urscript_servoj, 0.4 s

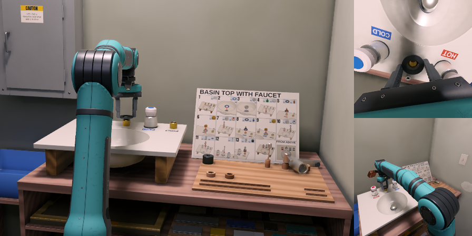R joints 2 12 82 0 85 -25, 786 -26 985, 0 1 -100, -39 92 0, 55. Base. Camera -841 -192 1328, 98 -2 -21, -2 -100 3
servoj([0.0377, 0.2159, 1.4337, 0.0057, 1.4870, -0.4355])
rq_move(128)
set_base([0.000, 0.000, 0.0000])

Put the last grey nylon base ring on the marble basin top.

servoj([0.0371, 0.2164, 1.4517, 0.0058, 1.4683, -0.4351])
rq_move(151)
set_base([0.000, 0.000, 0.0001])
